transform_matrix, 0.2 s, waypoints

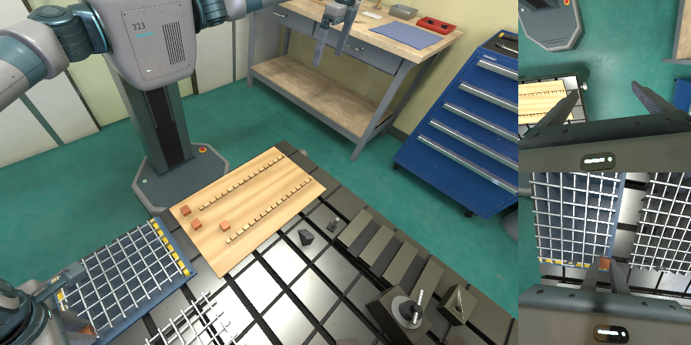R 668 -531 82, -1 1 -100, 100 -4 -1, 23. L 480 448 301, 0 0 -100, 0 100 0, 128. Base. Camera 907 -340 662, -42 48 -77, 69 72 8
right matrix: 0.036 0.999 -0.007 0.668 0.999 -0.036 0.011 -0.531 0.011 -0.008 -1.000 0.082; gripper: 0.023
left matrix: -1.000 0.000 -0.002 0.480 0.000 1.000 0.000 0.448 0.002 0.000 -1.000 0.301; gripper: 0.128
base: 0.000 0.000 0.000

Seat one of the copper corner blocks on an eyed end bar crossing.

right matrix: 0.037 0.999 -0.007 0.665 0.999 -0.037 0.003 -0.554 0.003 -0.007 -1.000 0.071; gripper: 0.000
left matrix: -1.000 0.000 -0.003 0.480 0.000 1.000 -0.001 0.448 0.003 -0.001 -1.000 0.300
